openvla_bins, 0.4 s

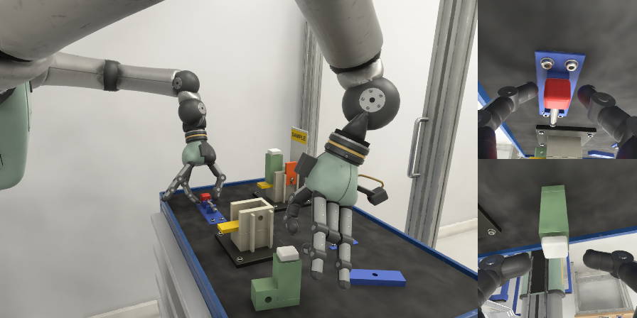R 90 129 515, -41 89 17, 20 27 -94, 43, tips 0 -31 129, 23 100 132, 0 29 130, -23 102 129. L -90 99 890, 16 98 -12, 92 -11 37, 37, tips 0 28 145, 23 -103 129, 0 -26 147, -23 -103 129. Base. Camera 370, 0 -96 -27

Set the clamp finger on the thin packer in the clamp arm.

126 131 129 128 128 128 87 128 128 128 128 128 128 128 128 128 128 128 128 128 128 128 128 128 128 74 128 128 128 128 128 128 128 128 128 128 128 128 128 128 128
